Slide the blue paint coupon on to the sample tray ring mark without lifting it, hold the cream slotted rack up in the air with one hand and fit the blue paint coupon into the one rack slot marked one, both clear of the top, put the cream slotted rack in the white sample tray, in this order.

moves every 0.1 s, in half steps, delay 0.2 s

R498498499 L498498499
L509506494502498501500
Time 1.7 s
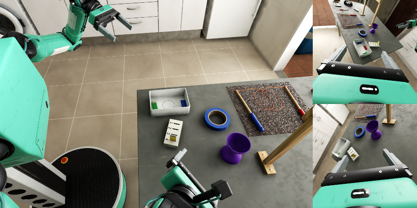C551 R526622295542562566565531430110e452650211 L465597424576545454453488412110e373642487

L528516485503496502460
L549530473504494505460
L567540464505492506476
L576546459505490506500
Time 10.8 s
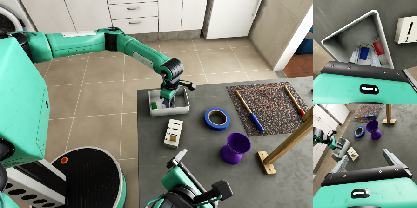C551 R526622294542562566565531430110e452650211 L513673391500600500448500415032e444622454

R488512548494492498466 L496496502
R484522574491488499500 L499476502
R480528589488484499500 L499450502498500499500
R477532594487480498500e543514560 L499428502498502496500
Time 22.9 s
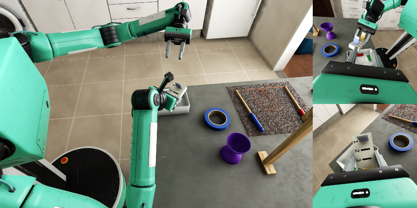C551 R515645379547565560578500438058e479655267 L515617413479542412403501524044e437622462

R496512527491534509500e517470562 L495494521
R497512522493534510500e519464556
R498512520493534510500e518462554
R496512517495534511500e516462550
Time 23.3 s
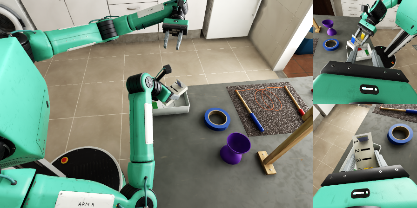C551 R515648387557571542560500420058e481653282 L514615425478542412403501524044e435617466

R495512514495536511500e512464548
R496512509496536512500e510466544
R495514507496534512500e508468540
R497516505497532510500e507470535
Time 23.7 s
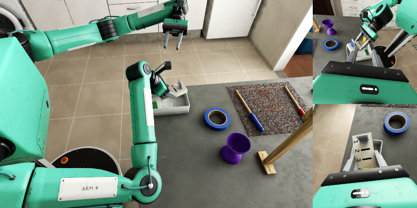C551 R515652391559578521533500406058e485643295 L514615425478542412403501524044e435617466

R495518504499528509500e506472529
R496514502498520506500e504480518 L498496499
hold
R498498496
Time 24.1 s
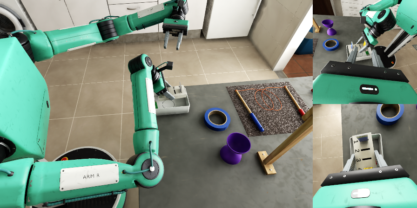C551 R514656393556583506511500401058e487637301 L514615425478542412403501524044e436617466

hold
L498498496
hold
hold
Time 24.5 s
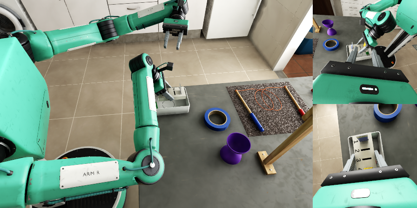C551 R514657393556583505509499400058e487637301 L514615425478542412403501524044e436617466

L498498496
L497498493
hold
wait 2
R498516499502500501500e503494495
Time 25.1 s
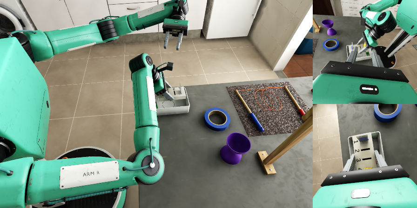C551 R514657393556583505509499400058e487637301 L514615424478542412403501524044e436617466

R498538499500500503500e507488490
R500552497e511482488
R498552499e513478489
R497542498e509482494
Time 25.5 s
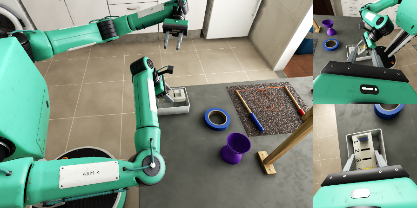C551 R514663393555584505509500400058e488636300 L514615425478542412403501524044e436617466

R498528496e505488496
R498516496e504490498
R500508497e504490501
Re503492502
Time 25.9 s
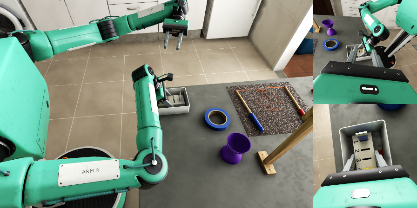C551 R514672393555584505509500400058e490632298 L514615425478542412403501524044e436617466

R497498498
hold
hold
R498500499500500500510
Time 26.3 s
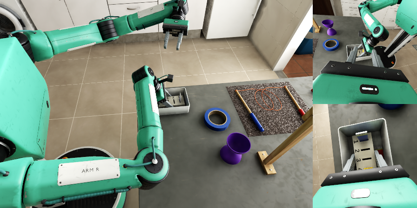C551 R514672393555584505509500400058e490631298 L514615425478542412403501524044e436617466

R498500499500500500507
hold
R500498497
R500496497
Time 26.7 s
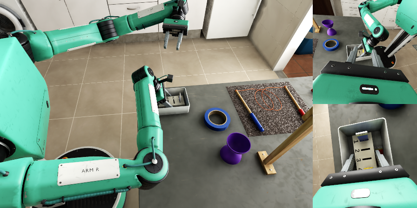C551 R514673393555584505509500400065e490631298 L514615424478542412403501524044e436617466

R500482497
R498462499
R498434499e514452505
R497412498e519428504
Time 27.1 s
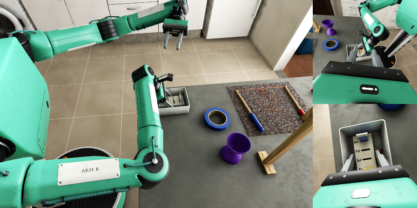C551 R514670393555584505509500400065e490630298 L514615425478542412403501524044e436617466

R491398496e516430509
R481400496500500500525e511440508
R476414495e510436507
R478432497e508440503
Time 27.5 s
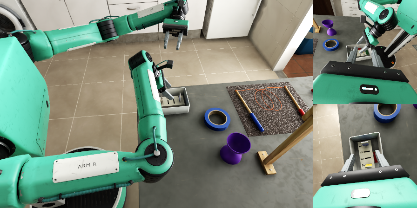C551 R513652393555583505509500400065e494618299 L514615425478542412403501524044e436617466

R486464495e503468502
Re500490503
R500498497
hold
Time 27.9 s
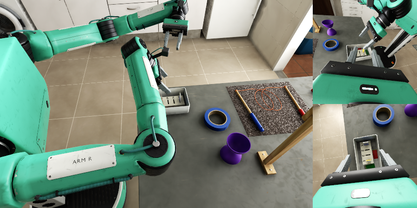C551 R509640392555583505509500400090e495607299 L514615425478542412403501524044e436617466

hold
hold
hold
hold
